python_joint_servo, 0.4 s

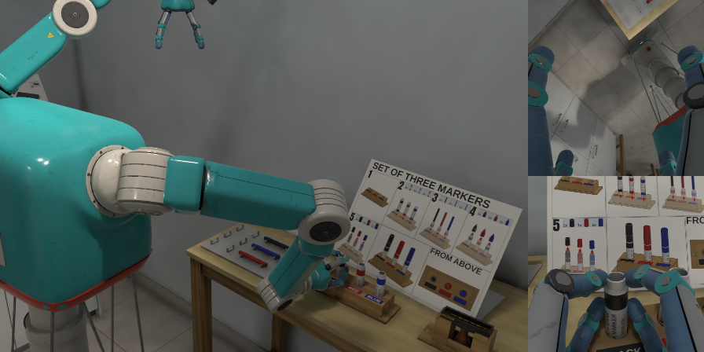R joints 62 58 -123 98 -32 -91 -74, 512 -434 86, 96 -28 -1, -20 -67 -71, 26, tips 0 -18 123, 18 0 123, 0 21 123, -20 0 123. L joints 139 13 -135 19 -13 116 -61, 476 51 578, 0 0 -100, 0 -100 0, 126, tips 0 73 123, 73 0 123, 0 -73 123, -73 0 123. Torso joints 494. Base. Camera -488 -851 751, 77 51 -38, 56 -83 3
right.servo_j([1.076, 1.011, -2.149, 1.716, -0.555, -1.592, -1.300])
right.gripper.move(0.026)
right.move_thumb(0.000, -0.018, 0.123)
right.move_index(0.018, 0.000, 0.123)
right.move_middle(0.000, 0.021, 0.123)
right.move_ring(-0.020, 0.000, 0.123)
left.servo_j([2.431, 0.231, -2.362, 0.328, -0.222, 2.019, -1.057])
left.gripper.move(0.126)
left.move_thumb(0.000, 0.073, 0.123)
left.move_index(0.073, 0.000, 0.123)
left.move_middle(0.000, -0.073, 0.123)
left.move_ring(-0.073, 0.000, 0.123)
torso.move(0.494)
base.move(0.000, 0.000, 0.000)

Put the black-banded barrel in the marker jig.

right.servo_j([1.075, 1.010, -2.149, 1.716, -0.554, -1.593, -1.301])
right.gripper.move(0.034)
right.move_thumb(0.000, -0.023, 0.123)
right.move_index(0.023, 0.000, 0.123)
right.move_middle(0.000, 0.026, 0.123)
right.move_ring(-0.025, 0.000, 0.124)
